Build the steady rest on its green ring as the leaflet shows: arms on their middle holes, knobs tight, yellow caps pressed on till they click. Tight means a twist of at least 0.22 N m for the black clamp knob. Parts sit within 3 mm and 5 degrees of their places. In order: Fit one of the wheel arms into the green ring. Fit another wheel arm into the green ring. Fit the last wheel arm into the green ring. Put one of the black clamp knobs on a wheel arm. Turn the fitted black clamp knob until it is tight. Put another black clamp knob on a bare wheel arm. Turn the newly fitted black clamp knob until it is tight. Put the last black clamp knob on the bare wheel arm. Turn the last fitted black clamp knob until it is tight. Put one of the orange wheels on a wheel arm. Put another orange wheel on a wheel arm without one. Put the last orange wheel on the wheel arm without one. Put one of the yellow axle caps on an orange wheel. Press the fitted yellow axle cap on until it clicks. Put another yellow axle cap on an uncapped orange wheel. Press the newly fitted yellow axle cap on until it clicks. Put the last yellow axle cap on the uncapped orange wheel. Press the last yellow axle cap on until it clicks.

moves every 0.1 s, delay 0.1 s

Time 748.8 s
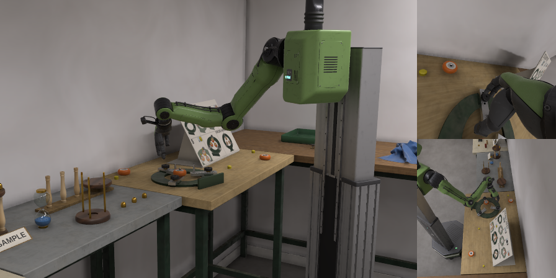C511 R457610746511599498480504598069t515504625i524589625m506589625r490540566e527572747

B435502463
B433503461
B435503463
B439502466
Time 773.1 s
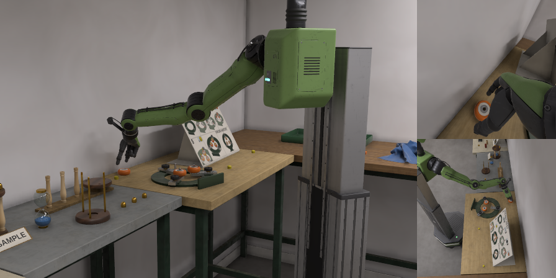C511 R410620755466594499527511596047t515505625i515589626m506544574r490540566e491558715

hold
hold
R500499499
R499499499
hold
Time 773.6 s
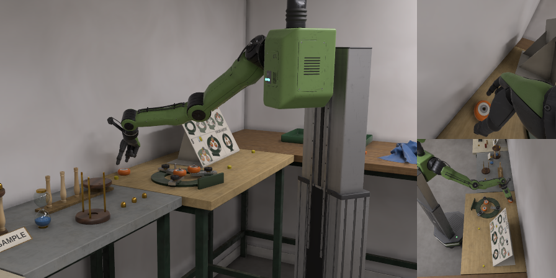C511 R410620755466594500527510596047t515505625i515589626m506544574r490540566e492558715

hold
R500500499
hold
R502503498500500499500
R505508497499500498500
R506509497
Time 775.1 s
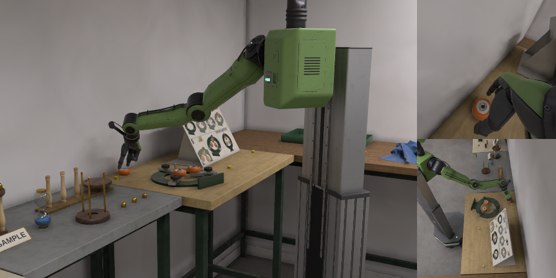C511 R411625756467595498524511597047t515505625i515589626m506544574r490540566e491558714

R500513503500493500500
R500510501500495500500
R500507501500497500500
hold
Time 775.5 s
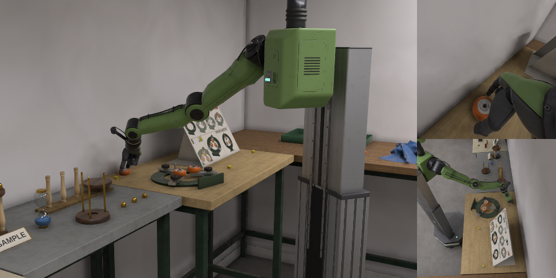C511 R411631757468595494515511598047t515505625i515589626m506544574r490540566e490558713

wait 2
Ri499500499
Rt500503500i500497500
Ri500496500
Ri500494500
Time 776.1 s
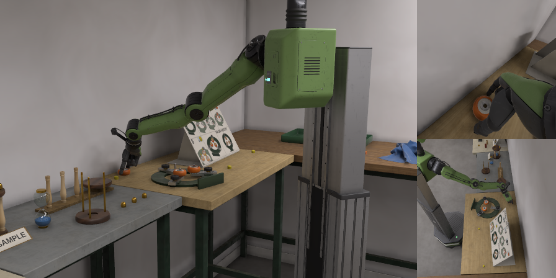C511 R411631758468595494514511598046t515505625i515588625m506544574r490540566e490558713

R500501499t500503500
Ri500495500
Ri500495500
Rt500503500i500495500
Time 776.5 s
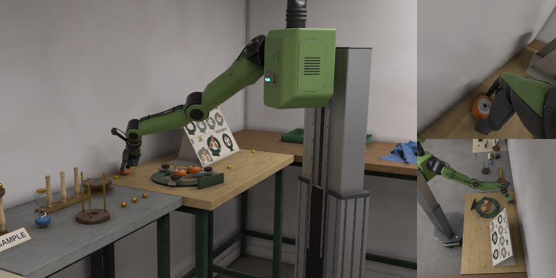C511 R411631758468595494514511598040t515508625i515583625m506544574r490540566e490558713

Ri500495500
Rt500503500i500495500
Rt500503500i500495500
Rt500499500i500499500
Rt500507499i500493499m500500499r500500499
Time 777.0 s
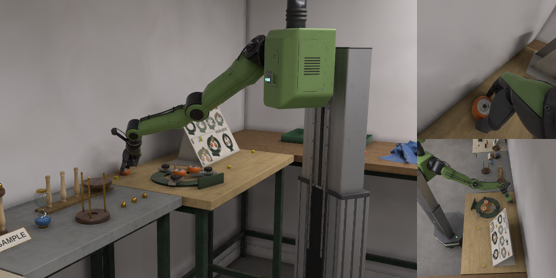C511 R412631757468595494514511598035t515511625i515578626m506544574r490540566e490558713

Rt501515498i501485497m500500497r500500497
Rt501521497i502480496
Rm500500497r500500497
Rt501521497i502479496m500500497r500500497
Rm500500497
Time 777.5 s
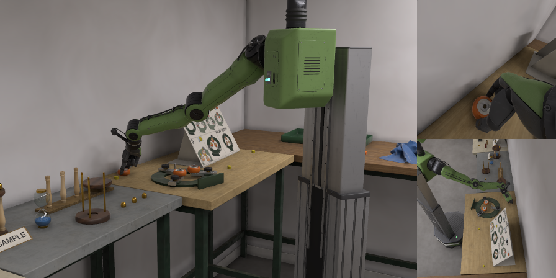C511 R411632757468595494514511598032t515513624i515576625m506544571r490540563e490558713

Rm500500497r500500497
hold
R500496500500501500500m500500497r500501497
R500490499500504500500
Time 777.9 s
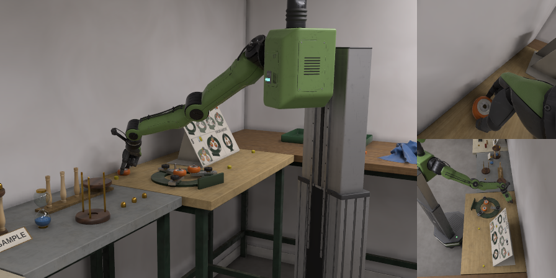C511 R411631757468595494514511598032t515513624i515576625m506544567r490540560e490558713

R500483497500507500500
R500479492500509501500m500501497r500501498
R499479491500508501500
R498482495500505502500
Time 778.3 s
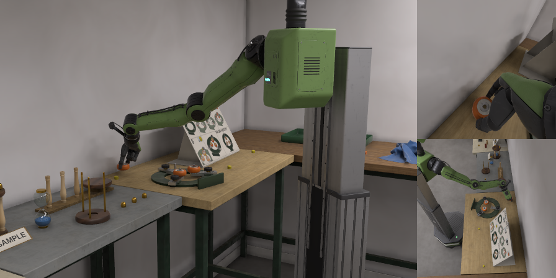C511 R411624755467594498524511596032t515513624i515576625m506544564r490542557e491558714

R497488499t501522497r500501499
R498495500
R499499500500500500500
hold
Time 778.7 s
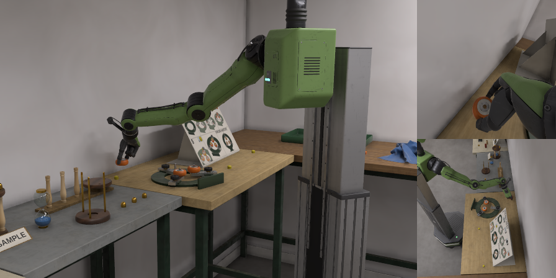C511 R410620755466594499527511596032t515513625i515576625m506545563r490543556e492558715

hold
R502501488500498500500
R504503475501495500500
R508504463501493500500
R512504458500492499500
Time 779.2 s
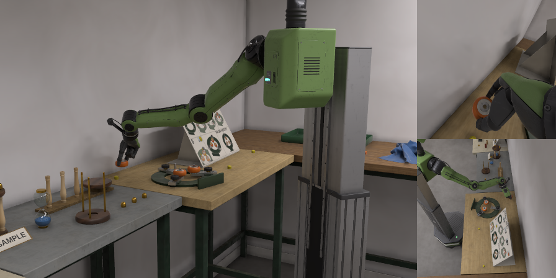C511 R411621750466594499524510597032t515513625i515576625m506545563r490543556e495561715

R516504456500491499500
R519504458499492499500
R518504465499494499500
R514503474499496499500
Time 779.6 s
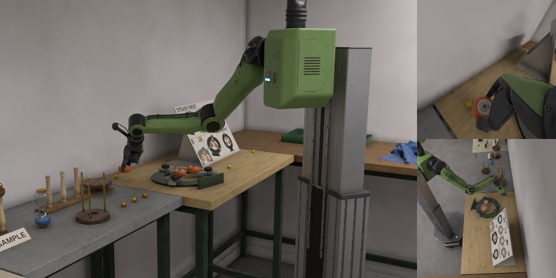C511 R418622732467594495512509599032t515513625i515576625m506545563r490543556e505570715

R507501486499497499500
hold
hold
hold
